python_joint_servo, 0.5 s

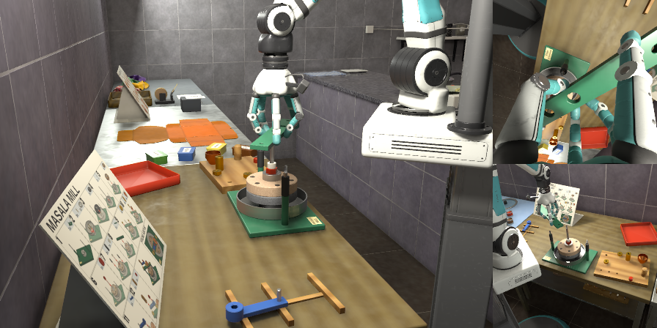R joints -41 3 126 0 50 37, 363 264 1116, 0 1 -100, 100 6 0, 38, tips 0 -28 146, 100 -33 140, 15 21 146, -15 22 146, -90 -30 144. Torso joints 777. Base. Camera 12 1288 1375, 37 -88 -30, -93 -38 -1
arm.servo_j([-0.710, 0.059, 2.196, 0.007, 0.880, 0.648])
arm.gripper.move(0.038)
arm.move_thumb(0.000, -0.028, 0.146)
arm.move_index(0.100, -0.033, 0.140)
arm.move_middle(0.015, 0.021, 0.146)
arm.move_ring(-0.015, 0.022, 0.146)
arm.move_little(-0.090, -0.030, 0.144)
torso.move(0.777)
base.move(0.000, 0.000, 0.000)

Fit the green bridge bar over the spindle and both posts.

arm.servo_j([-0.492, -0.034, 2.208, -0.005, 0.967, 0.055])
arm.gripper.move(0.023)
arm.move_thumb(0.000, -0.001, 0.131)
arm.move_index(0.100, -0.032, 0.141)
arm.move_middle(0.010, -0.001, 0.135)
arm.move_ring(-0.011, -0.002, 0.134)
arm.move_little(-0.089, -0.029, 0.145)
